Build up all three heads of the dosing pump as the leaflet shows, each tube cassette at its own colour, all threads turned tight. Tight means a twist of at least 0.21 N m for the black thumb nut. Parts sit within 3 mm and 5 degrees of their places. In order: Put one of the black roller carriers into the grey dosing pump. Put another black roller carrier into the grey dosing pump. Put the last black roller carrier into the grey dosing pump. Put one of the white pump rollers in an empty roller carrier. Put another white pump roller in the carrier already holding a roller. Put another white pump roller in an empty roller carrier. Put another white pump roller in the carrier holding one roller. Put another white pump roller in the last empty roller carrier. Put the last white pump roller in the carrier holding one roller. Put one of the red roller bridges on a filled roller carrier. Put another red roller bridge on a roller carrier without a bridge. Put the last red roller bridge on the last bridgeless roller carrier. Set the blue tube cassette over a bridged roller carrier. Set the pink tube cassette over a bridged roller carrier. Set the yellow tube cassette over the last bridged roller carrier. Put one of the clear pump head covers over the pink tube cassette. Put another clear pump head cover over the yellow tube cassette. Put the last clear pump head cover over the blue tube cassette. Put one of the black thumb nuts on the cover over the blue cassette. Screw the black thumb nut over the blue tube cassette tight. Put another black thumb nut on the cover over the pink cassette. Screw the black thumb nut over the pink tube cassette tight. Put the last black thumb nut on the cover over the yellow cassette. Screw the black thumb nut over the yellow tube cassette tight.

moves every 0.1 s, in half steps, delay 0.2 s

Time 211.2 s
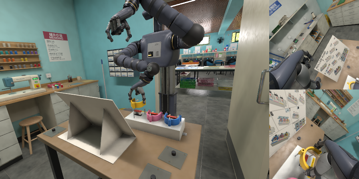C515 R498567433500600500414500551076t515501625i523592626m506593625r490543556l478542551e472503479 L483481404500600500588500548041t515492617i515415619m506457574r490460566l479461559e565482399

R498512501e503520505
R499510503
R501508502
R500510500
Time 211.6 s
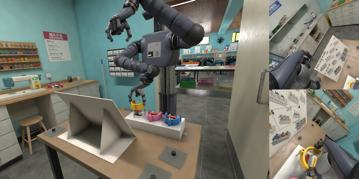C515 R498570433499600499414500551076t515501625i523592626m506593625r490543556l478542551e473506480 L483481404500600500588500548041t515492617i515415619m506457574r490460566l479461559e565482399

R500508500
R500506500
hold
hold
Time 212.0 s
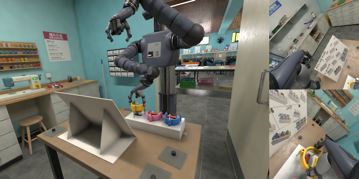C515 R498572432499600499414500551076t515501625i523592626m506593625r490543556l478542551e473507480 L483481404500600500588500548041t515492617i515415619m506457574r490460566l479461559e565482399

hold
R500502500
R500506500e504512503
R500508500e505516504
R500508500e505514504
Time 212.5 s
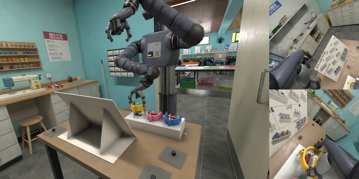C515 R498573432499600499414500551076t515501625i523592626m506593625r490543556l478542551e474508480 L483481404500600500588500548041t515492617i515415619m506457574r490460566l479461559e565482399

R500508500
R500508500
hold
hold
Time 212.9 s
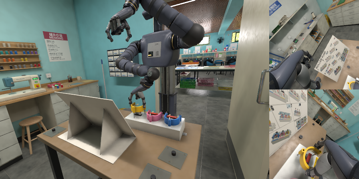C515 R498574433499600499414499551076t515501625i523592626m506593625r490543556l478542551e474510481 L483480404500600500588500548041t515492617i515415619m506457574r490460566l479461559e565482399

hold
R500498500
R501494502
R499494503
